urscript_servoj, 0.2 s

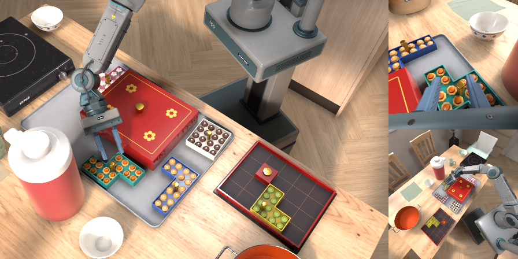R joints 11 72 30 67 -141 -48 -114, 715 237 89, 7 83 -56, 100 -9 -1, 40. Torso joints 523. Camera 917 879 1153, -35 -46 -82, -85 52 7
servoj([0.1860, 1.2501, 0.5179, 1.1648, -2.4580, -0.8299, -1.9878])
rq_move(162)
set_torso([0.523])

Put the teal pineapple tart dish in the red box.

servoj([0.1676, 1.2593, 0.4703, 1.1139, -2.4352, -0.8789, -1.9978])
